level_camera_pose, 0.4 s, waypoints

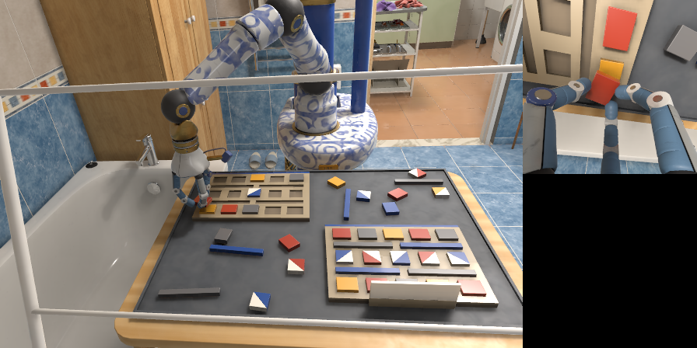R -206 535 774, 0 100 -1, -43 -1 -90, 29, tips 0 -35 147, 14 9 145, -12 10 146. Base. Camera 593, -4 52 85, 100 8 0
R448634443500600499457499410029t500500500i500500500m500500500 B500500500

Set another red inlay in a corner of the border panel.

R455634469501600500481500402014t500506499i498498499m504495498
